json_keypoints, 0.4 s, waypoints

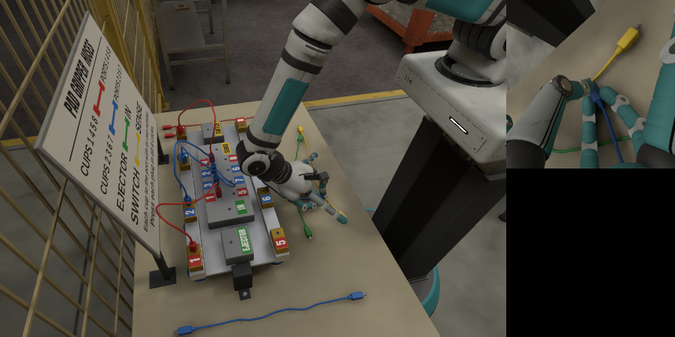R 397 59 23, -73 4 -68, 68 -4 -74, 14, tips 0 -7 145, 113 -37 129, 13 14 146, -13 13 146, -113 -37 129. Base. Camera 696 521 668, -16 -67 -73, -97 22 1
{"arm": {"points": [485.5, 53.9, 104.0, 386.0, 59.7, 35.1, 408.7, 58.5, 10.3], "thumb": [0.0, -7.1, 145.2], "index": [112.7, -36.8, 129.3], "middle": [13.0, 13.5, 145.7], "ring": [-12.9, 13.3, 145.8], "little": [-112.5, -37.0, 129.4]}, "base": [0.0, 0.0, 0.000]}

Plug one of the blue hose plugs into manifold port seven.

{"arm": {"points": [484.7, 54.1, 107.3, 389.0, 59.6, 34.3, 403.8, 58.8, 18.1], "thumb": [0.0, -14.6, 147.2], "index": [112.4, -36.7, 128.6], "middle": [7.4, 11.2, 146.7], "ring": [-7.8, 11.5, 146.9], "little": [-112.9, -36.9, 129.1]}, "base": [0.1, -0.1, 0.000]}
